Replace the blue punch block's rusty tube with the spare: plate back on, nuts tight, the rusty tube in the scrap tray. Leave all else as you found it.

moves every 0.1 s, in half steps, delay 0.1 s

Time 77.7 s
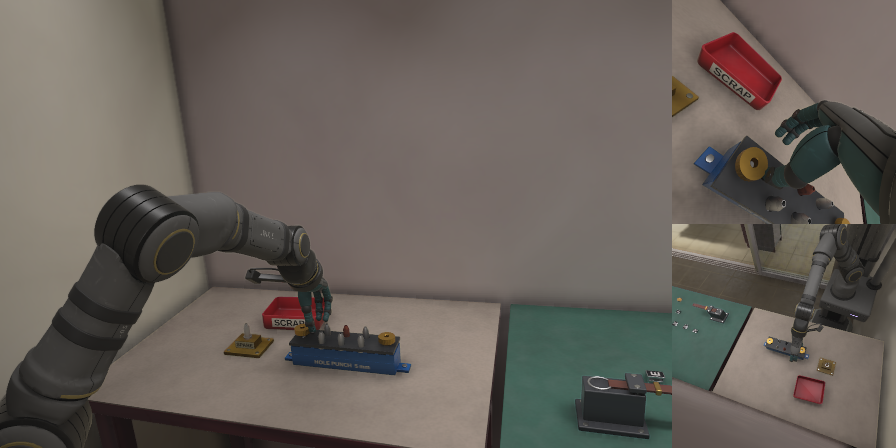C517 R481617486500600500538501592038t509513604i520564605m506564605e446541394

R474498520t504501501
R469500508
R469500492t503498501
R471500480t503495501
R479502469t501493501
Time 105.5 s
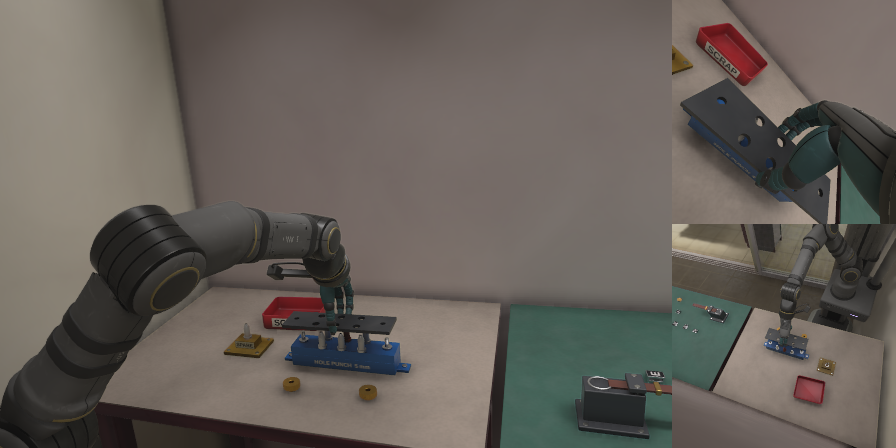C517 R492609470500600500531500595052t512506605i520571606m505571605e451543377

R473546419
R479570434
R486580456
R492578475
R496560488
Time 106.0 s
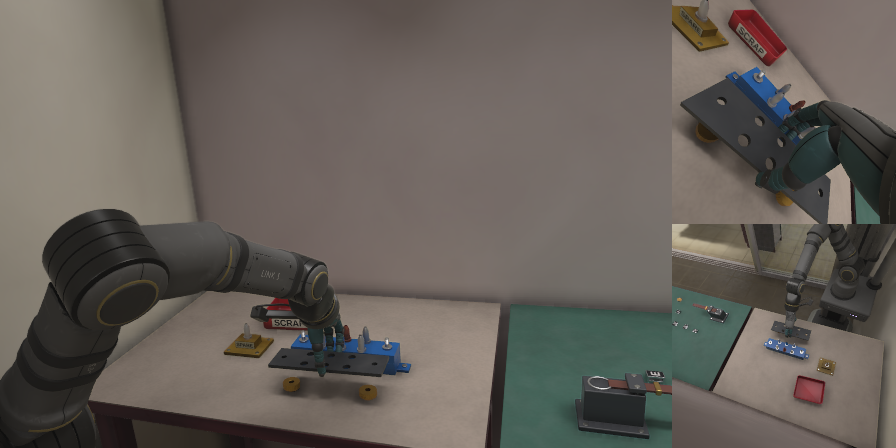C517 R487620453500600500530500595052t513506604i520571606m505571605e446541365

R497542496500498500500
R500526500t500507500i500496500m500497500
Rt499500500i500499500m500499500
R500506502t500499500i500501500m500501500
Rt500499500i500502500m500502500
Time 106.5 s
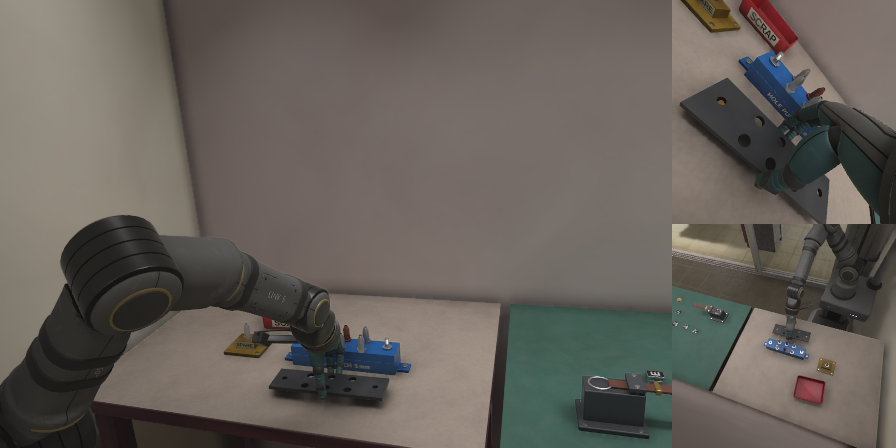C517 R487628452500600500529500596054t512504604i520571606m505571605e449543366

R500500500t500499500i500503500m500503500
Rt500498500i500503500m500503500
Rt500495500i500506500m500506500
Rt501496500
hold
R500494502
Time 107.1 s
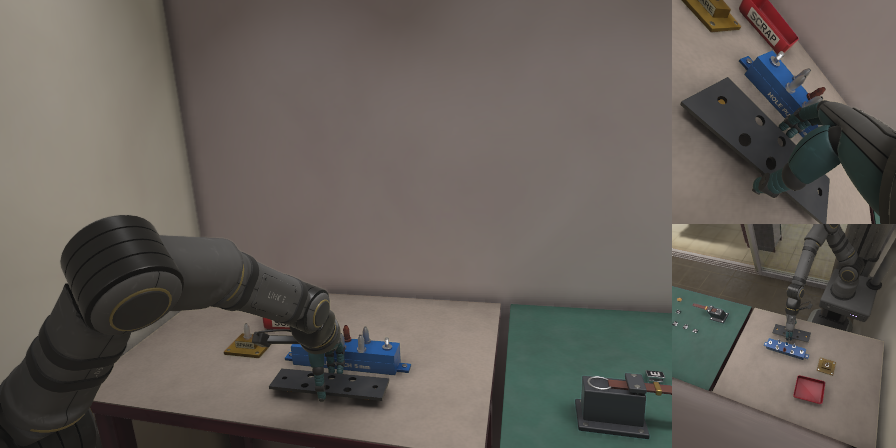C517 R486628452500600500529500596064t512501605i520577606m505577606e449543366

R500482502
R500470502500504500500t500506500i500496500m500495500
R502462502500510500500t500511500i500490500m500489500
R503456508502518500500t500512500i500489500m500488500
R504448516502526498500t500511500i500489500m500488500
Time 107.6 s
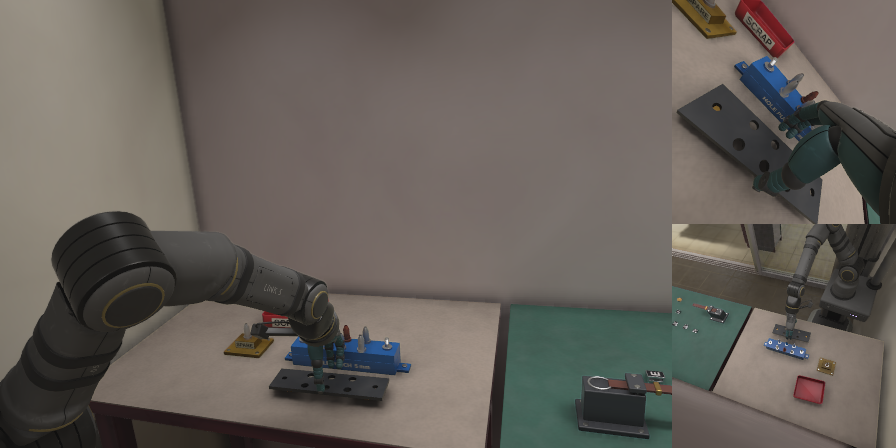C517 R486625452500600500530500595061t513502605i520576606m505576605e447541366

R508444527502532498500t500511500i500489500m500488500
R511442539502534498500t500510500i500489500m500492500
R515446550504536497500t500509500i500494500m500494500e459476556
R518450560504536497500t500503500i500496500m500496500
R519458566504536497500t500499500m500499500
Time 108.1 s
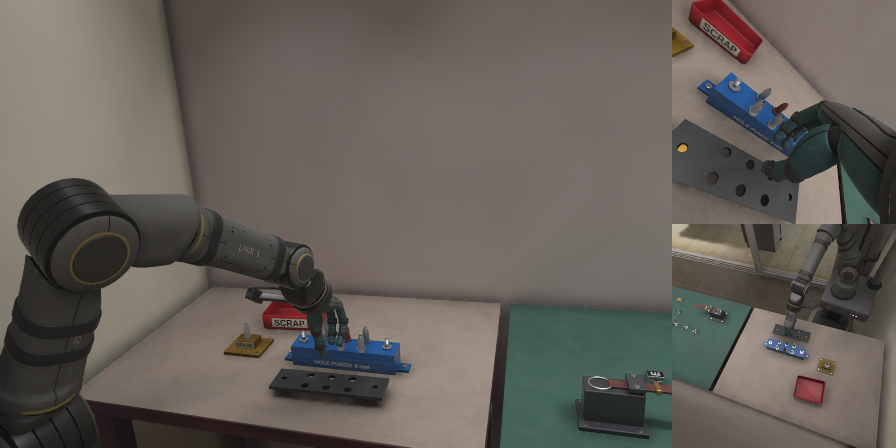C517 R488613458501600501551498586025t513520605i520558606m505558606e437534375

R522468570504536497500t500505499i499495499m500496499
R522480568504536497500t500502500i500499500m500499500
R519494564504536497500
R516506554504536497500m500501500
R512514543503536495500
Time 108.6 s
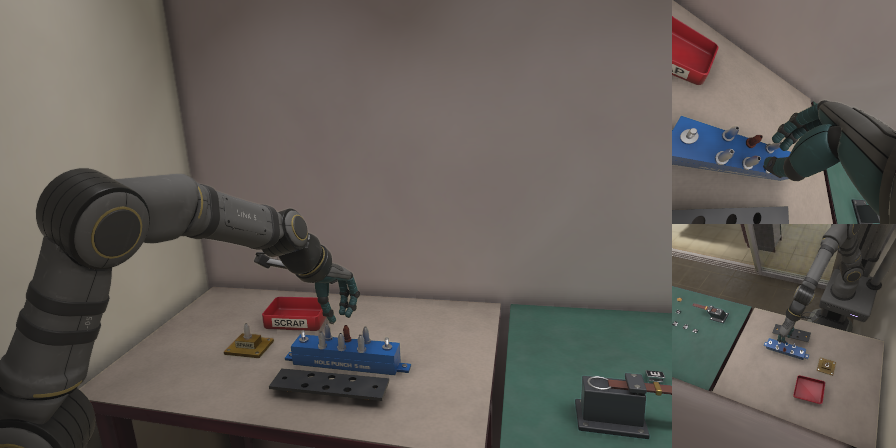C517 R493606472503600503572496570019t513523605i520555606m505555605e435534388

R508518527503534495500
R504520516502528498500
R501516508502520498500
hold
hold
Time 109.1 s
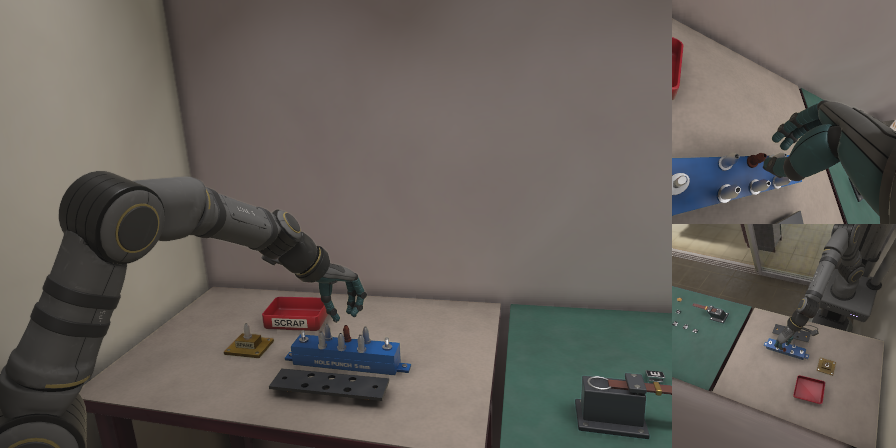C517 R494610478506600504585493553020t513523605i520555606m505555605e436536396

hold
R502500500
hold
R502510500
R500524500500500502500
R500536500
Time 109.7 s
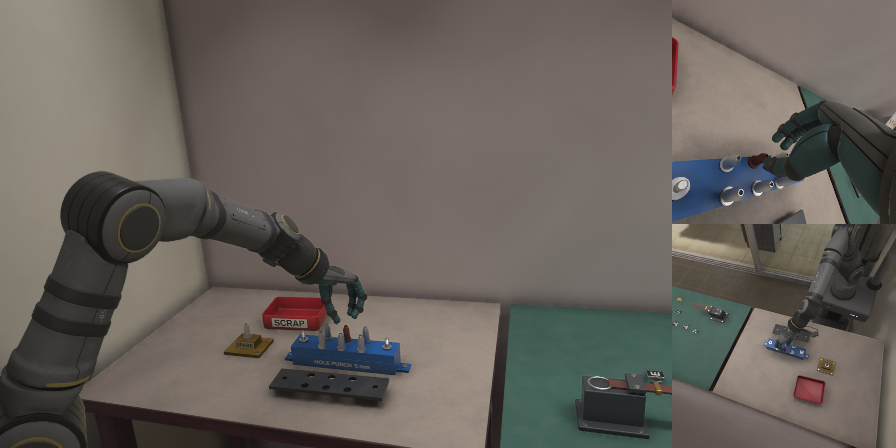C517 R494611478507600504586492550020t513523605i520555606m505555605e436536397

R500540498
R500536500
R500528500
R500520500t500506500i500494500m500495500
hold
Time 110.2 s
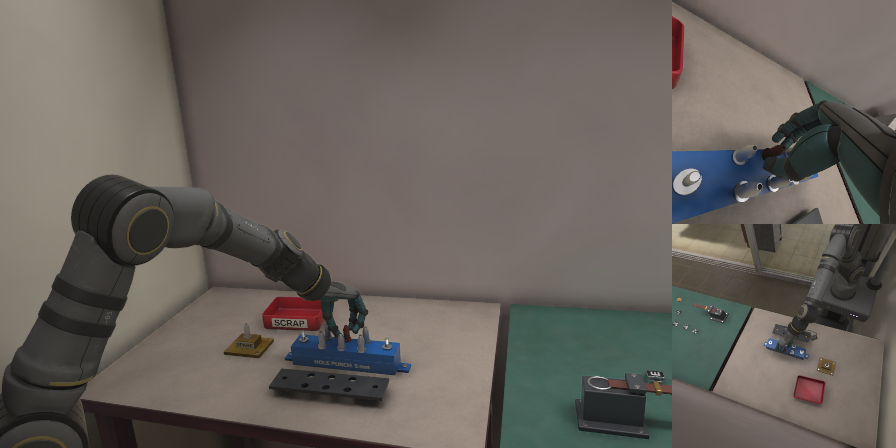C517 R494618478506600504586493550019t513523605i520555606m505555605e437538399

R500506500t500506500i500494500m500495500
Rt500503499i500497499m500499499
Rt500509497i499494498m500496498
Rt500502499i499497499m500499500
Rt500507498i499496499m500497499
Rt501512496i499493498m500495498
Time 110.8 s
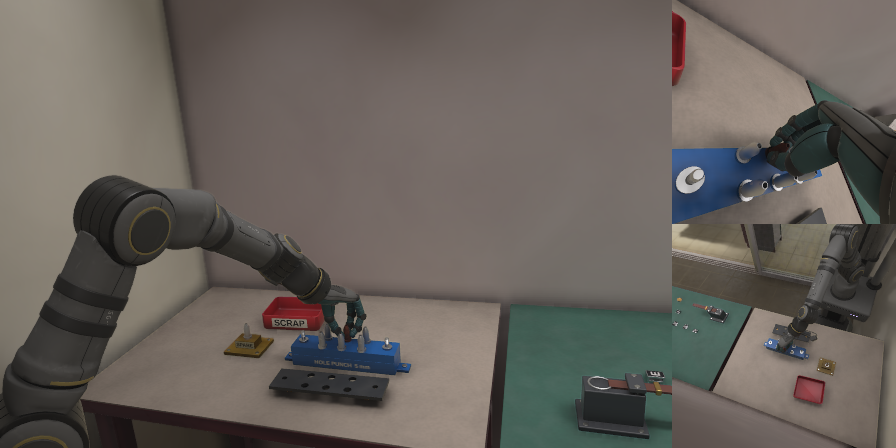C517 R494620478506600504586493550006t513530604i520548605m505549605e437538400

Rt502515494i498492497m500493497
R502496500t501514495
R502490500t501512496m499494498
R500484500t501511496i499494498m499495498
R500478500
R500474500
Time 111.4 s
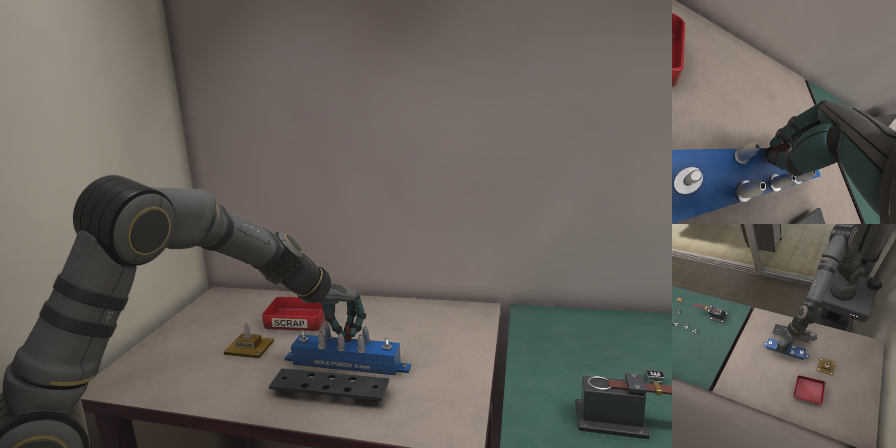C517 R494619478506600504586493550003t513531604i519547605m505548605e437538399

R500468500
R500460500t501510497i499495498
R500456500t501509497m500496498
R502454500t501508497
R500462500i499496498
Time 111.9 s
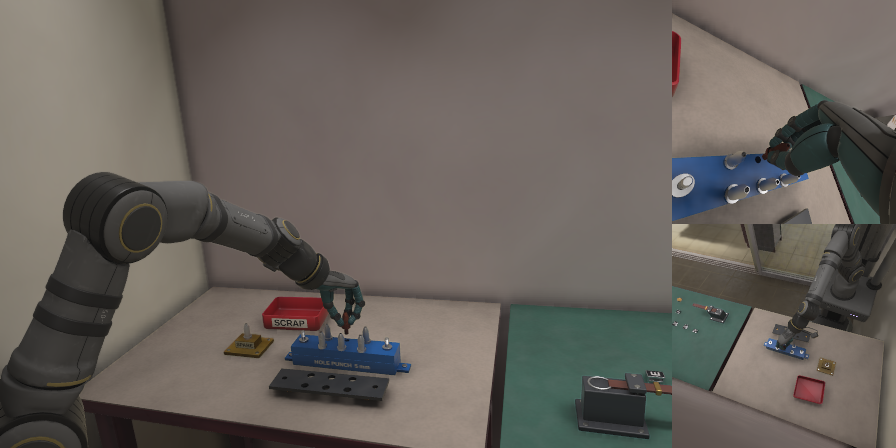C517 R494612478506600504586493550003t513531604i520546605m505548605e436537397

Ri499496499
hold
R500498500t501511496i499494498m500495498
Rt500507498i499496498m500497498
Rt500506498
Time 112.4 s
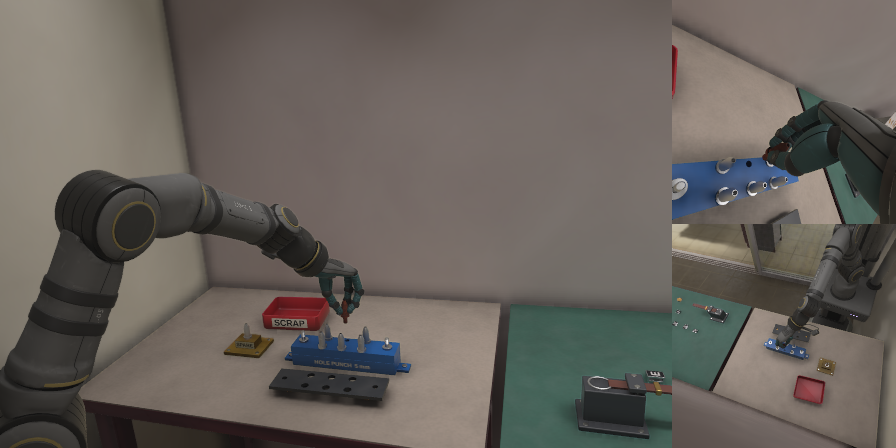C517 R494607478506600504586493550004t513531604i520547605m505548604e435536396

R497498506504504501500i499497499m500497499
R489496520512510502500t500507498
R472498542523522505500
R455502567536532509500e494506527
R440508589544540512500
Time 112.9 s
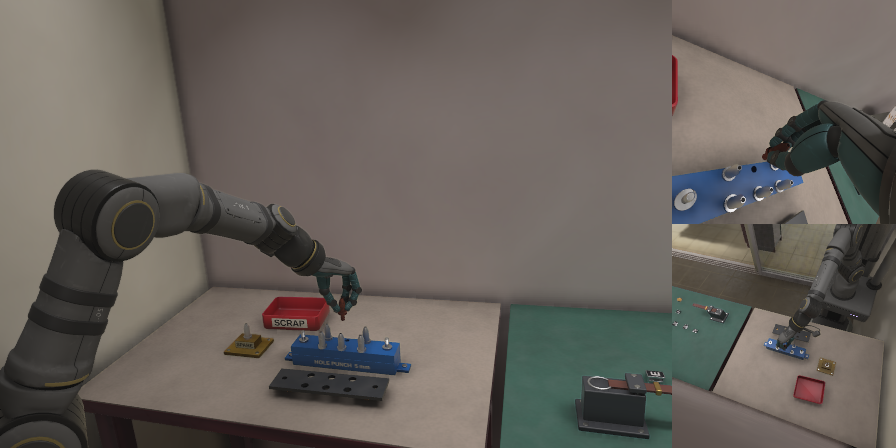C517 R492607481505599509589491545004t513531604i520547605m505549605e434536397

R431512602548544511500
R424516609548546511500t500508498i499496499m500496498
R421520614550546513500t500508497i499495498
R424522609550548513500t501509497m500495498
R433526600550548513500t500508497
